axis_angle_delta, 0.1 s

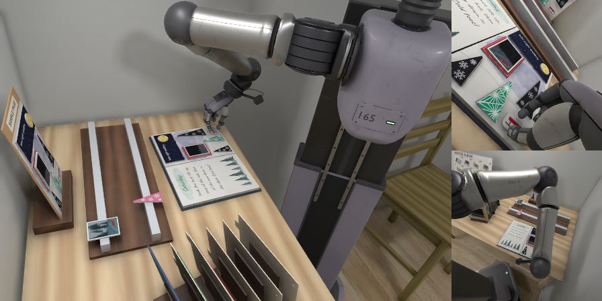R -80 -392 31, 0 0 -100, 68 -73 0, 5, tips 13 27 104, 13 53 105, 6 36 62, -8 34 56. Base. Camera 764 -127 623, -77 -20 -61, -33 94 11

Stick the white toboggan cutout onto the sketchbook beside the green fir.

position: 0.3 0.2 -0.1; gripper: 0.0; thumb: 0.0 0.4 0.0; index: 0.1 -0.4 0.0; middle: 0.0 0.0 0.0; ring: 0.0 0.0 0.0
